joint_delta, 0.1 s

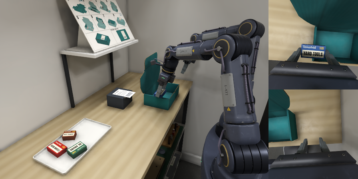R joints -10 2 -44 92 -3 63 -35, 396 -464 129, 28 5 -96, 0 -100 -5, 41. L joints -68 46 -31 77 -3 65 43, 444 -120 110, 25 0 -97, 0 -100 0, 82. Torso joints 372. Base. Camera 178 729 528, 41 -81 -42, -90 -45 -1

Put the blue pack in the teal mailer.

L499572521395517543531498
